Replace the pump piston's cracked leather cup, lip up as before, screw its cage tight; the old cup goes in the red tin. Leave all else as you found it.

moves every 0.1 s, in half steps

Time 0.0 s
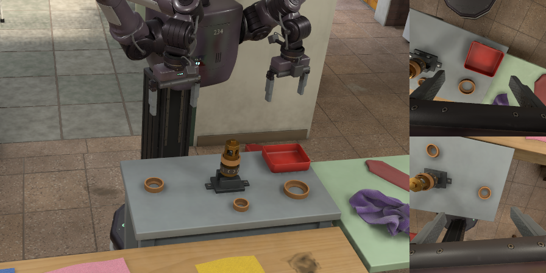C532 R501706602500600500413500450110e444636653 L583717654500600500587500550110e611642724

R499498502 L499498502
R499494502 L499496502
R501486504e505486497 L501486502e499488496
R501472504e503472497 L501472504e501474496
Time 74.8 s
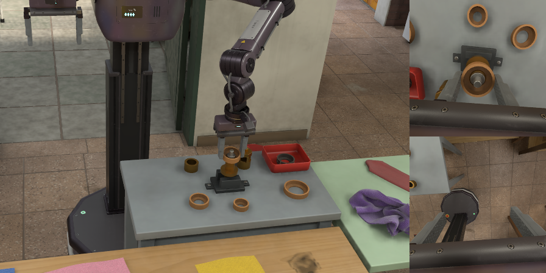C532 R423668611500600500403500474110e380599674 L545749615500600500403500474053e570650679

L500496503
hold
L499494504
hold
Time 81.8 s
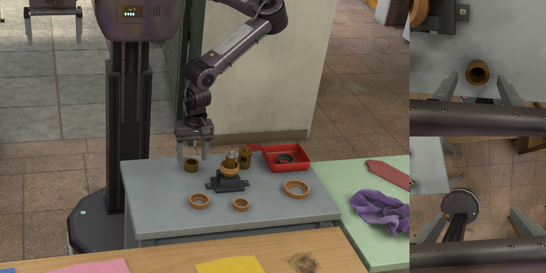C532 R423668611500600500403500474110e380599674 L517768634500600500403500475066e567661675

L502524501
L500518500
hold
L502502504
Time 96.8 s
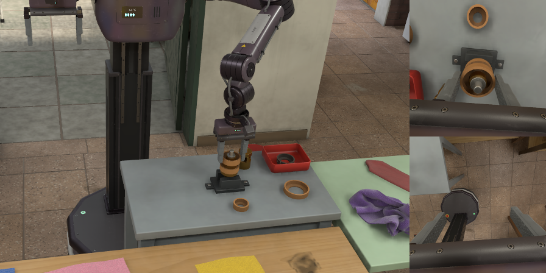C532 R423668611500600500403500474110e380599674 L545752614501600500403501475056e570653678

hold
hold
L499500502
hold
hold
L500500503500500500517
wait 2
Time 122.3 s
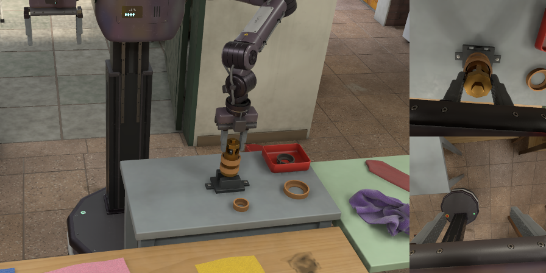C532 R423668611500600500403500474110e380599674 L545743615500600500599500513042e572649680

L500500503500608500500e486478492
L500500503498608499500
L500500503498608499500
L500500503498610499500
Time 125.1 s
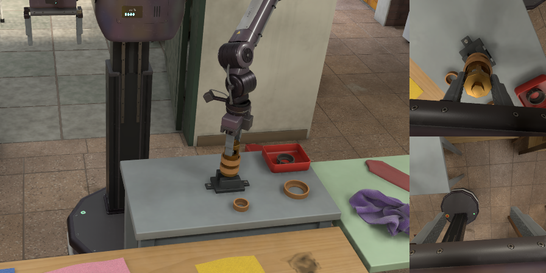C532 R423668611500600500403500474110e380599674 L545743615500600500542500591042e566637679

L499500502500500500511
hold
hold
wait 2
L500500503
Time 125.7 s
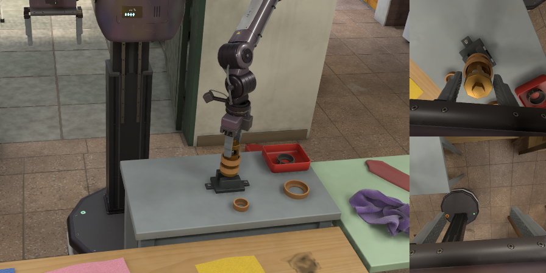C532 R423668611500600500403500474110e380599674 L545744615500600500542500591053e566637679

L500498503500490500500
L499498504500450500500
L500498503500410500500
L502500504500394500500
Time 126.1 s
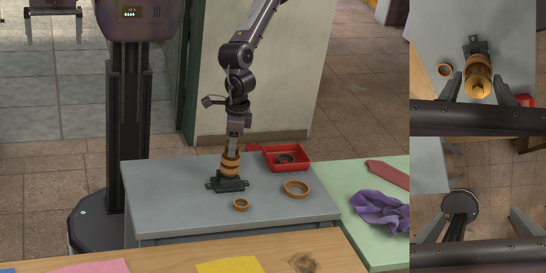C532 R423668611500600500403500474110e380599674 L545743615500600500496500600053e567640679

L502500504500392500500
L500498503500392500500
L500498503500392500500
L499498502500392500500
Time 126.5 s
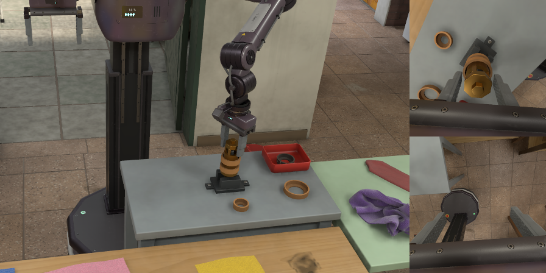C532 R423668611500600500403500474110e380599674 L545743615500600500423500564053e570646680

L500498503500392500500
L500500503500392500500
L500500503500392500500e496510495
L500498503500392500500e495498496
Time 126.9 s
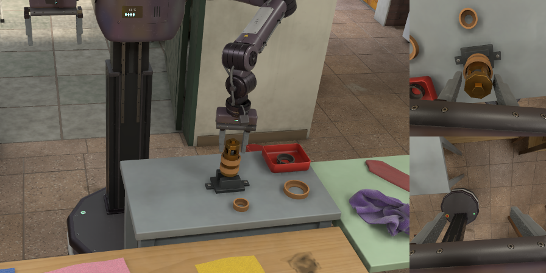C532 R423668611500600500403500474110e380599674 L545744615500600500401500486053e572650680

L498498503500392500500e494496495
L498498503500392500500
L499498502500392500500e493504492
L500500503500392500500e495498496
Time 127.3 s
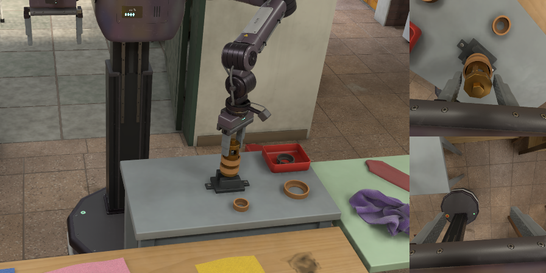C532 R423668611500600500403500474110e380599674 L545743615500600500444500417053e572650680

L500498503500392500500e495496496
L500498503500390500500
L499496502500392500500e493504492
L500500503500392500500e495498496
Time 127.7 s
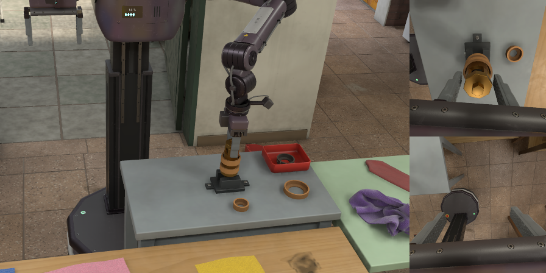C532 R423668611500600500403500474110e380599674 L545743615500600500524500403053e572650680

L500498503500392500500e494496495
L500498503500392500500
L499498502500392500500e493504492
L501500506500392500500e495498496
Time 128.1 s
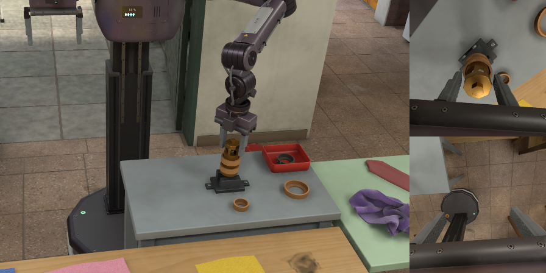C532 R423668611500600500403500474110e380599674 L545743615500600500588500453053e572650680

L500498503500392500500e494496495
L500498503500392500500
L499496502500390500500e495506494
L500500503500390500500e497498498
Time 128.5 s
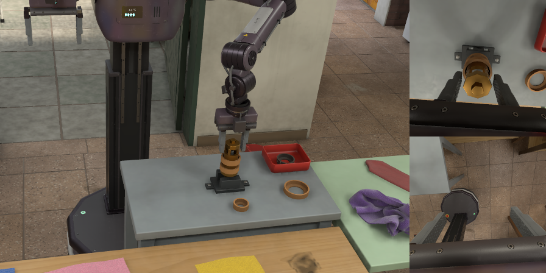C532 R423668611500600500403500474110e380599674 L545743615500600500594500534053e572650680

L499498502499404502500
L499500504500444500500
L500500503500482500500
hold
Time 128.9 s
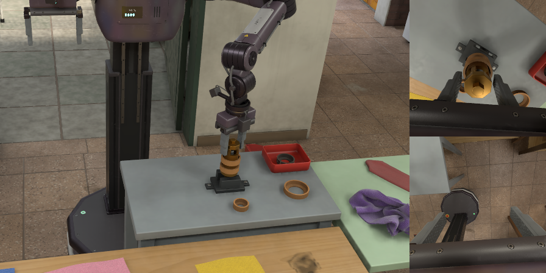C532 R423668611500600500403500474110e380599674 L545743615500600500576500565053e572651680

L500498503500500500481
hold
hold
hold
hold
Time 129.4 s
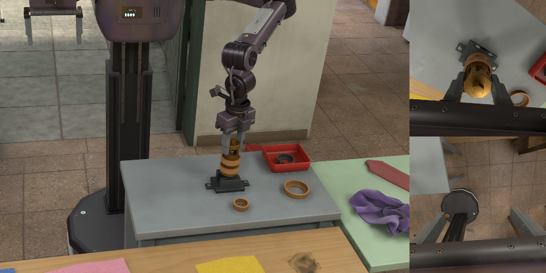C532 R423668611500600500403500474110e380599675 L545743615500600500576500565042e572651680

hold
L500498503500510500500
L500498503500550500490
L500498503500590500500e489484492
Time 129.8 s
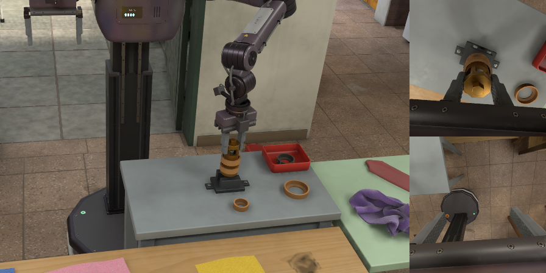C532 R423668611500600500403500474110e380599675 L545743615500600500590500543042e572651680

L500498503500606500500
L500498503500608500500e488478493
L500498503500608500500
L500498503500608500500e486476495
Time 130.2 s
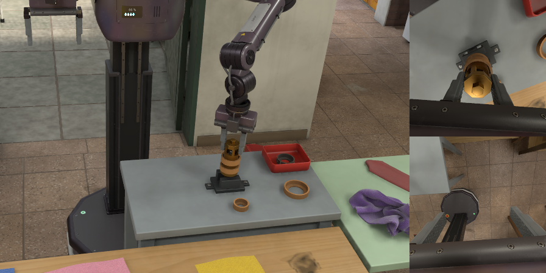C532 R423668611500600500403500474110e380599674 L545743615500600500592500462042e570646680

L500498503500608500500
L500500503500608500500e489494492
L500500503500608500500
L500500503500608500500e495500496
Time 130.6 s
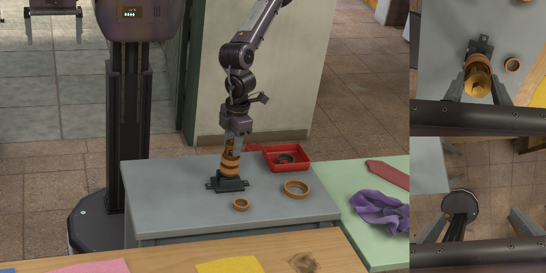C532 R423668611500600500403500474110e380599674 L545744615500600500534500406042e569642679

L500500503500608500500e498508496
L500500503500608500500
L500500503500608500500e496506495
L500500503500608500500
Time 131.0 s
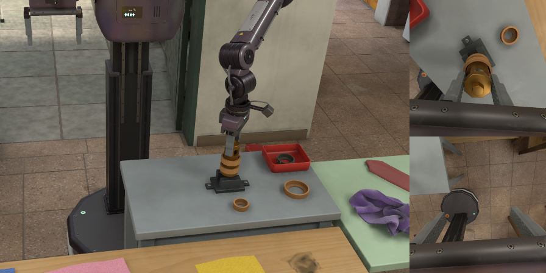C532 R423668611500600500403500474110e380599674 L545744615500600500463500407042e569643679

L500500503500606500500e496506495
L500500503500608500500e498508496
L500500503500608500500
L500500503500608500500e495500496
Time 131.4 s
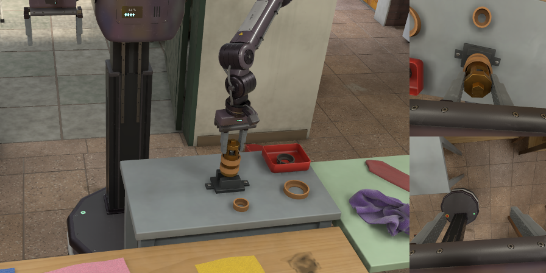C532 R423668611500600500403500474110e380599674 L545744615500600500407500464042e568642679

L500500503500608500500
L500500503500608500500e496506495
L500500503500608500500e498508496
L500500503500604500500e498508496
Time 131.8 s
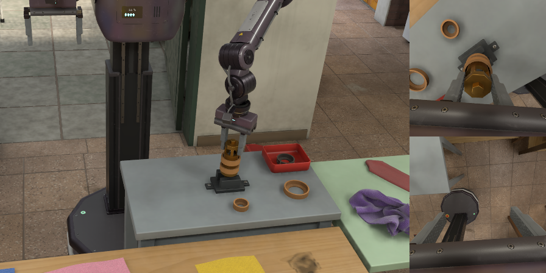C532 R423668611500600500403500474110e380599674 L545744615500600500416500554042e568642679

L500500503500584500500
L500500503500564500500e497500498
L500500503500558500500
L499500502500558500500e496506495
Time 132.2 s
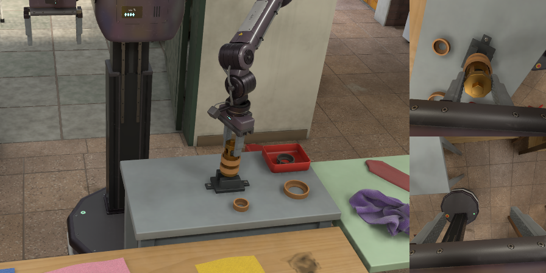C532 R423668611500600500403500474110e380599674 L545744615500600500445500583042e568642679

L499500502500562500500e500510497
L500500503500560500500
L500500503500558500500
L500500503500554500500
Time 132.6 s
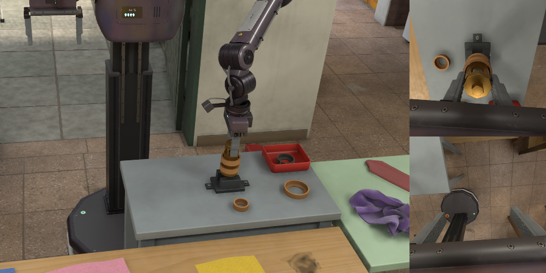C532 R423668611500600500403500474110e380599674 L545744615500600500489500599042e568642679

L500500503500534500500
hold
hold
L499500502497506500517
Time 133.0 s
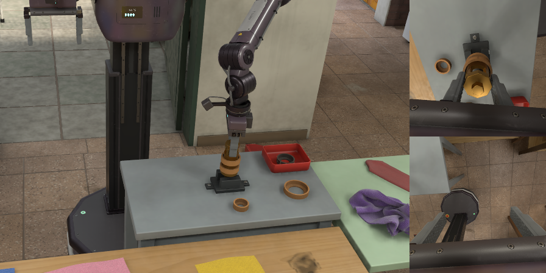C532 R423668611500600500403500474110e380599674 L545744615500600500497500600042e568641679

hold
hold
hold
hold
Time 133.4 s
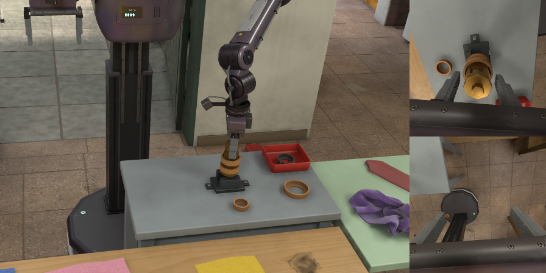C532 R423668611500600500403500474110e380599674 L545744615500600500499500600059e568641679

L500498503500502500500
L500494503
L500476503
L500454503
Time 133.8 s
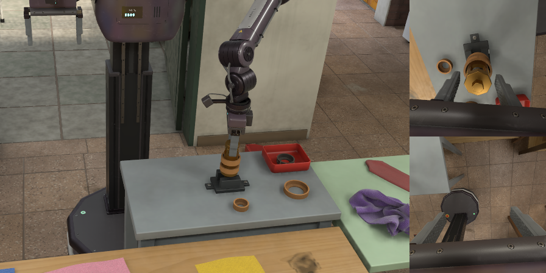C532 R423668611500600500403500474110e380599674 L545742615500600500499500600059e568640679

L500434503
L502424507
L516426519
L532440531
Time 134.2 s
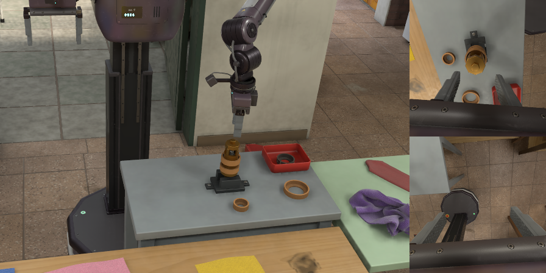C532 R423668611500600500403500474110e380599675 L547725617500600500500500600059e570633684

L547460544
L554478552
L552486548
L542490541
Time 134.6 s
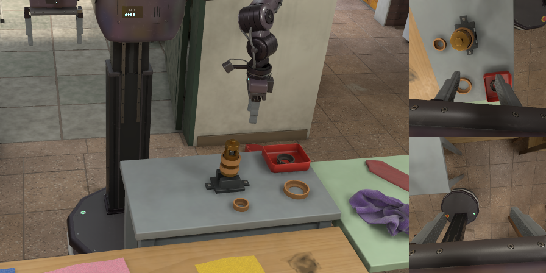C532 R423668611500600500403500474110e380599674 L557720626500600500499500600059e578630696

L530492530
L517494520
L507496510
hold
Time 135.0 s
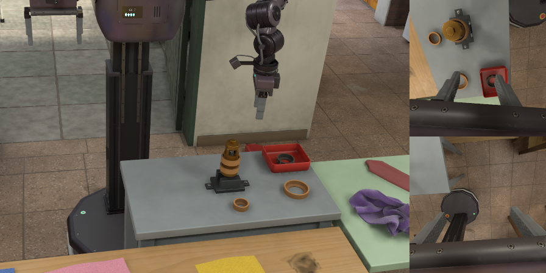C532 R423668611500600500403500474110e380599674 L562719631500600500500500600059e581630701

L499500502
hold
hold
hold
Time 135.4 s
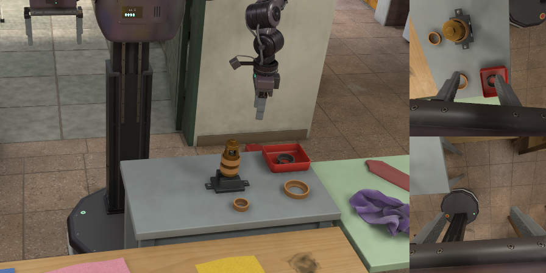C532 R423668611500600500403500474110e380599674 L562719630500600500499500600059e581630700

hold
hold
hold
hold
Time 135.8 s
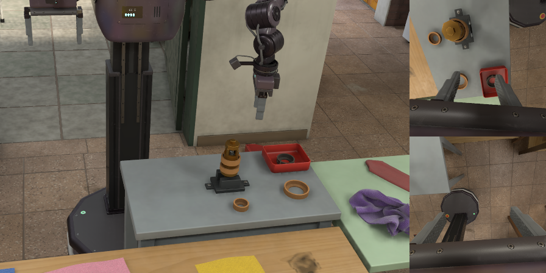C532 R423668611500600500403500474110e380599674 L562719630500600500499500600059e581630700

done
